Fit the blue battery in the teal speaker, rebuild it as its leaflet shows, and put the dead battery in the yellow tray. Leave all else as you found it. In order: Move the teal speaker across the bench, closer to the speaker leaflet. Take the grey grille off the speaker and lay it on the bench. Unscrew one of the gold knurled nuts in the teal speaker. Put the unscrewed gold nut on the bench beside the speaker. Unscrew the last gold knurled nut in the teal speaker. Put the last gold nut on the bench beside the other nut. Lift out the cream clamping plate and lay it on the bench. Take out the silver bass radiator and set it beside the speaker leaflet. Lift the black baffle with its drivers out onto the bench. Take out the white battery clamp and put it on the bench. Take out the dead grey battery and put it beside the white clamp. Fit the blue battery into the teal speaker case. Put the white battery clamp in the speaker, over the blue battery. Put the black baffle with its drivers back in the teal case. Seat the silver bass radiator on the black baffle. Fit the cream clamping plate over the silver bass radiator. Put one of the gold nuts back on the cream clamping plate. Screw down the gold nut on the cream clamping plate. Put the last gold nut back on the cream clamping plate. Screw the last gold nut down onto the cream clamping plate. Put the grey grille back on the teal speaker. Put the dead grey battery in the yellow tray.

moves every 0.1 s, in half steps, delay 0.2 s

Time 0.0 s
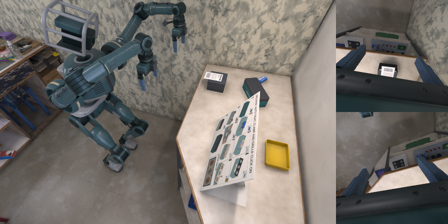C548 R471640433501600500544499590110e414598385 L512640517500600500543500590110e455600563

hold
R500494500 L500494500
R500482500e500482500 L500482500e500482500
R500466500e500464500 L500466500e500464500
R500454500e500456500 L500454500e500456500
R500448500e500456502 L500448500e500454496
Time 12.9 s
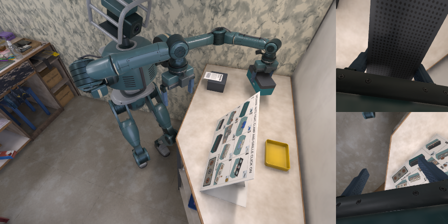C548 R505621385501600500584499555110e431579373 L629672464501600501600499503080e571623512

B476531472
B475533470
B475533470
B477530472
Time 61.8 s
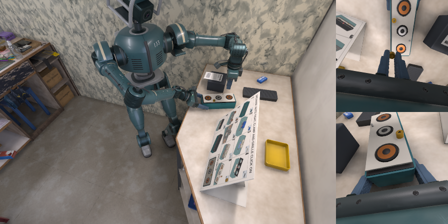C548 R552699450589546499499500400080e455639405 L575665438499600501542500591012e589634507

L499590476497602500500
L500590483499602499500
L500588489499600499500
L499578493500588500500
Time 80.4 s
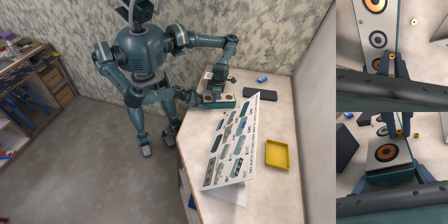C548 R552699450589546499499500400080e455639405 L560688443500600500511500401012e589636512

L500500500500382500500
L500500500500382500500
L500500500501382501500
L500498500501382501500
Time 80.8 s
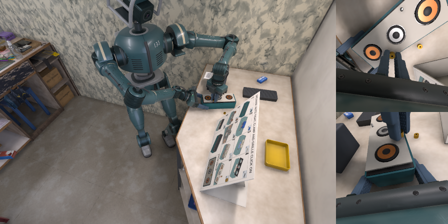C548 R552699450589546499499500400080e455639405 L560688443500600499578500438012e589636513

L500498500501382501500
L500500500501382501500
L500500500500380500500e500496500
L500500500501382499500
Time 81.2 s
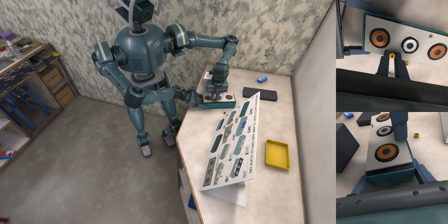C548 R552699450589546499499500400080e455639405 L560688443499600500595501533012e589637513

L500500500501382501500
L500500500501382501500
L500500500500382500500
L500500500500382500500
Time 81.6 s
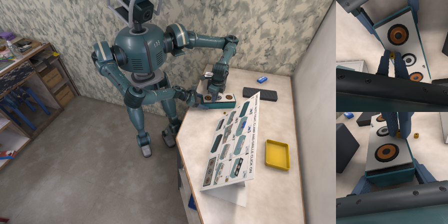C548 R552699450589546499499500400080e455639405 L560688443500600500544500590012e589637513

L500498500500382500500
L500498500500382500500e500498500
L500500500500390500500
L500500500500430500500
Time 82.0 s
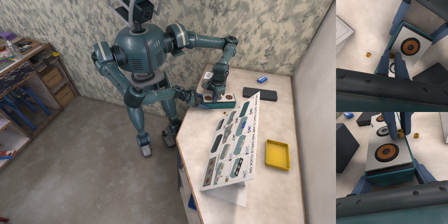C548 R552699450589546499499500400080e455639405 L560688443500600500457500590012e588637513

hold
hold
hold
L500500500500550500510
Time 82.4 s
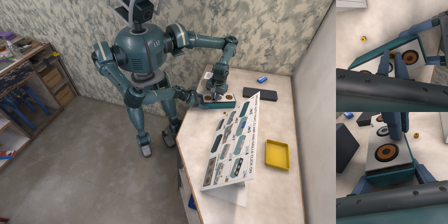C548 R552699450589546499499500400080e455639405 L560688443500600500424500565012e588638513

L500500500500600500507
L500500500500616500500
L501500499500618500500
L501500499500618500500e501494499
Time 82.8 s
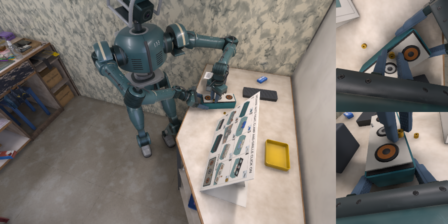C548 R552699450589546499499500400080e455639405 L560688443500600500463500593019e588638513

L500500500500618500500
L500500500500618500500
L500500500500618500500
L500500500500618500500
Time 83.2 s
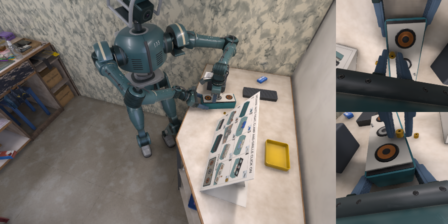C548 R552699450589546499499500400080e455639405 L560688443500600500549500587019e589637512

L500500500499618501500
L500500500499618501500e501490501
L500500500499618499500
L500500500499618499500
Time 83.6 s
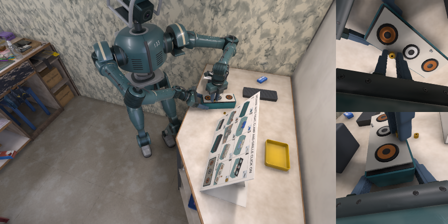C548 R552699450589546499499500400080e455639405 L560688443499600500599501516019e589636513

L500502500500618500500
L500500500500618500500
L500500500500618500500
L500500500499618499500
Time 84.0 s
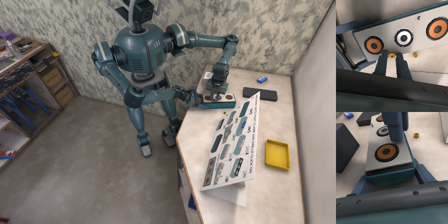C548 R552699450589546499499500400080e455639405 L560688443499600500575500433019e589636513

L501500501499618499500
L501500501500618500500e501492501
L500500500500618500500
L500500497499618501500
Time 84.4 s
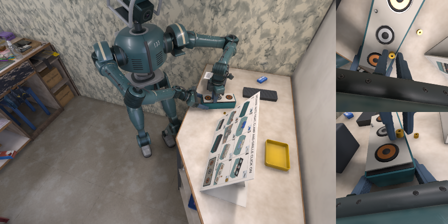C548 R552699450589546499499500400080e455639405 L560688443500600500495500400019e589635513

L500502500499618501500
L500500500499618499500
L500500500499618499500
L501500499500618500500
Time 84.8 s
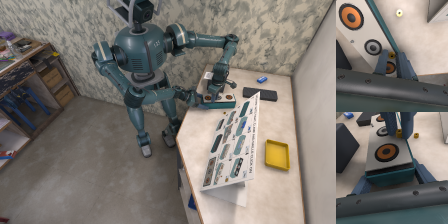C548 R552699450589546499499500400080e455639405 L560688443499600500419500442019e589635513

L501500499500610500500e503492503
L500500500499568501500
L500500500499524501500
L500500500500504500500
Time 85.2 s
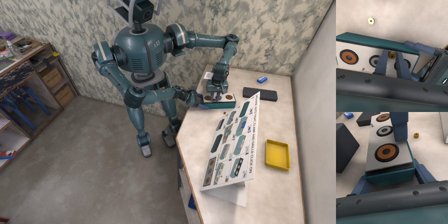C548 R552699450589546499499500400080e455639405 L560688443500600500402500520019e589634513

L500500500
L500500500500490500490
L500500500500450500500
L500500500500406500500
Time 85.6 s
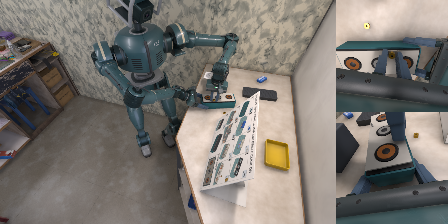C548 R552699450589546499499500400080e455639405 L560688443500600500403500524019e589634513

L500500500500386500500
L500500500501382501500
L500500500501382501496
L500500500503382500500
